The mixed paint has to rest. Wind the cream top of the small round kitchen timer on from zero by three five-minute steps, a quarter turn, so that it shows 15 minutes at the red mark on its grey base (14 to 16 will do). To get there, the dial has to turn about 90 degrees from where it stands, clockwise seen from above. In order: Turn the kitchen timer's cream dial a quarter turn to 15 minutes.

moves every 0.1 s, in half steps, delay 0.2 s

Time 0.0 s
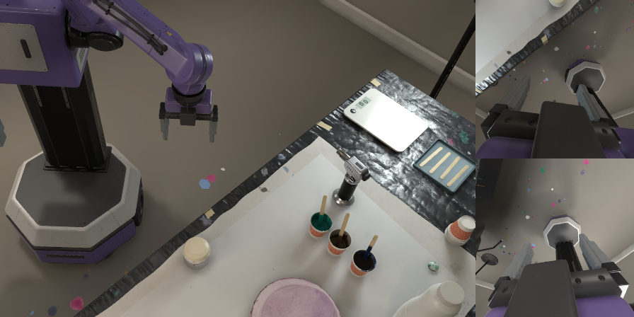C552 R381703406500600500400500498094e308639445 L491712426500600500400500498094e420629463

hold
L502502486500494500500
L504506465500484500500
L510514434500472500500
L514520408500464500500
L518530392500460500500e537542431
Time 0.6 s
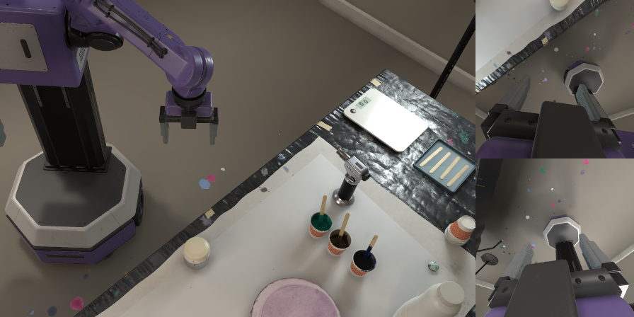C552 R381703406500600500400500498094e308639445 L491712421500600500400500490094e422631460

R500500500 L519536384500460500500e539550426
L518544387500460500500e540556428
L517552390497458499500e543558433
L515562395497458499500e542564436
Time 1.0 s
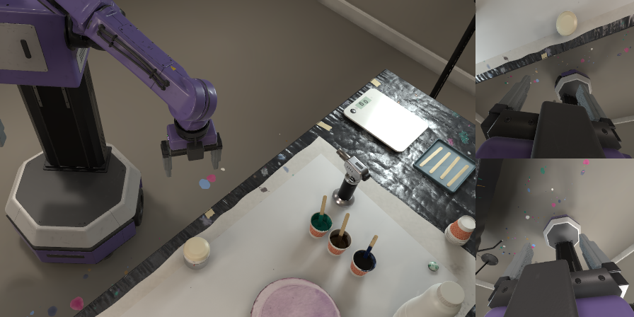C552 R381703406500600500400500498094e308639445 L494718402500600501406500467094e429639448

L515572401497458499500e543570439
L515582415498460501500e538574444
L512588429497458499500
L509582450497462499500
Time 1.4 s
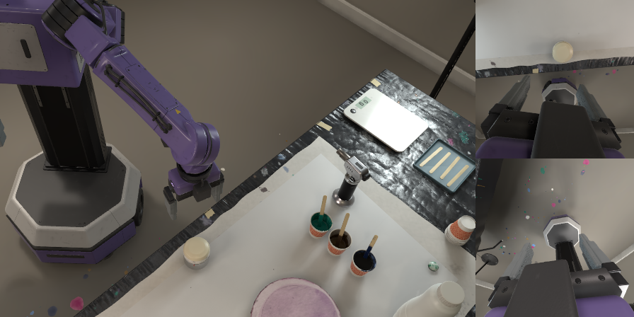C552 R381703406500600500400500498094e308639445 L497730385500600501416500445094e436650437

L504570465497468499500
L503548481497478499500
L500528491
L501514497
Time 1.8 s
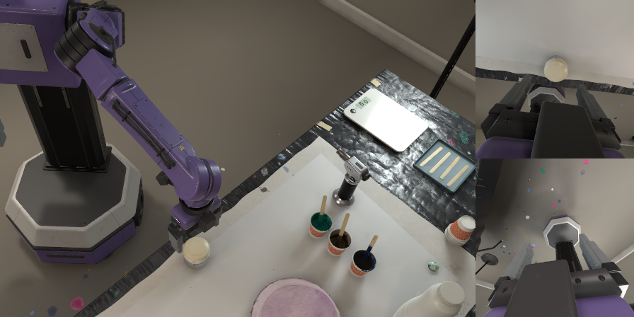C552 R381703406500600500400500498094e308639445 L498743378500600501429500429094e440660431

L500506500500498500500
hold
hold
hold
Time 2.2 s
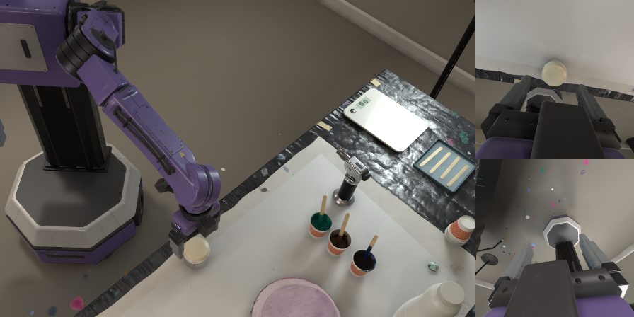C552 R381703406500600500400500498094e308639445 L498744377500600500431500428094e440661431

L502520499
L504540498
L504556498
L504554498
L500544500
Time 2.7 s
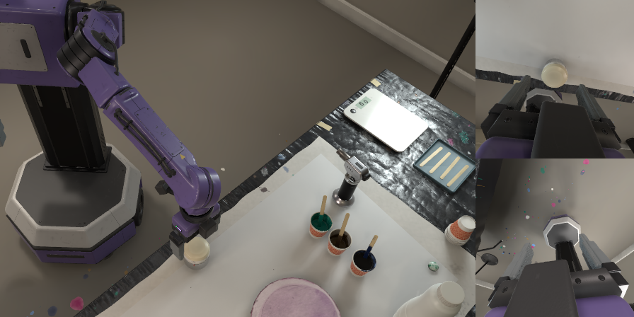C552 R381703406500600500400500498094e308639445 L498748377500600500431500428094e441663430

L500530500
L500516500
hold
L500502500
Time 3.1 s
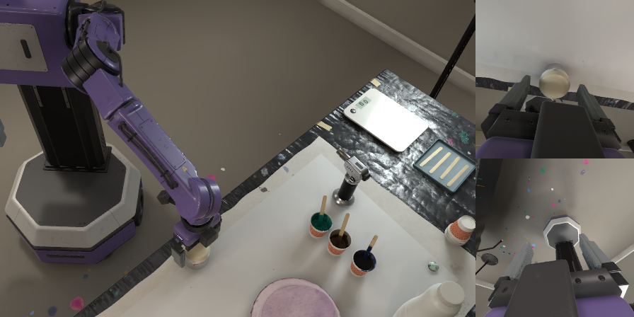C552 R381703406500600500400500498094e308639445 L499756377500600500431500428094e442666429

L499500503500500500460
L499500503500500500460
L500500500500500500460
L500500500500500500483
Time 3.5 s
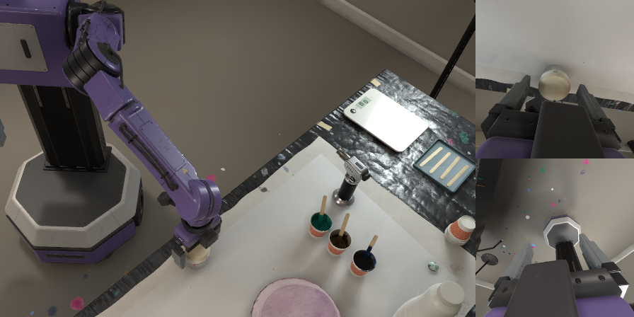C552 R381703406500600500400500498094e308639445 L499756377500600500431500428076e442666429

hold
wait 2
L500506500
L500512500498504501500e496510495
L500512500498520501500e498508496
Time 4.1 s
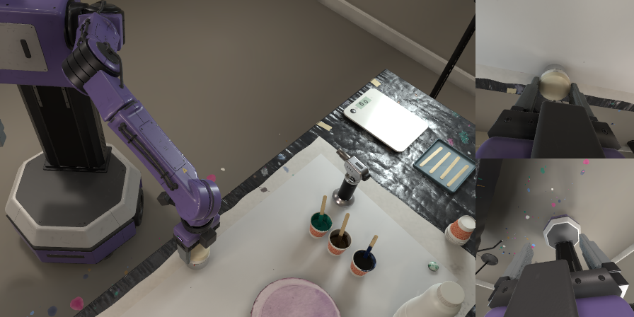C552 R381703406500600500400500498094e308639445 L499756377500600500431500428061e442667429

L500514500500540500500
L500514500500566500500
L500514500500584500500
L502514499501600502500
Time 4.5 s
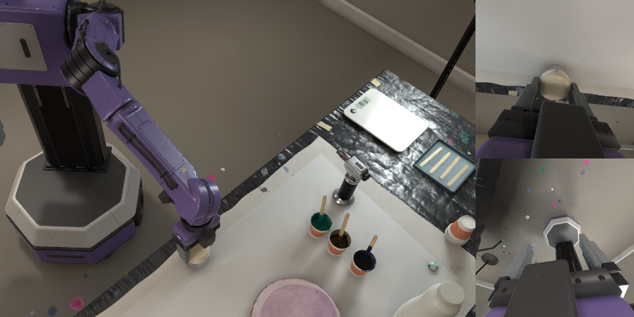C552 R381703406500600500400500498094e308639445 L499756377501600500421500438061e442667428

L502514499501608502500e513498505
L502514499501612502500e513498505
L500514500500612500500e511496504
L500514500500610500500e513494505
